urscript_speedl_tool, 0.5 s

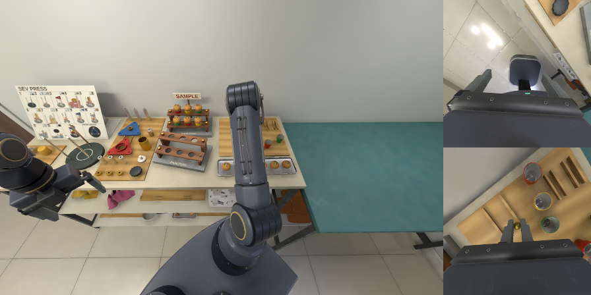R 149 610 728, 17 94 29, 86 0 -51, 15. L -406 437 162, 0 100 0, 75 0 66, 110. Base. Head -41 50. Camera 687, 0 77 64, 100 0 0

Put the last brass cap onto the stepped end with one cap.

speedl(in_tool([-0.196, 0.016, -0.114, 0.03, -0.01, -0.08]), a=5) # right
rq_move(255) # right
speedl(in_tool([0.000, 0.000, 0.000, 0.00, 0.00, 0.00]), a=5) # left
rq_move(0) # left
set_base([0.000, 0.000, 0.000])
set_head([0.00, 0.00])
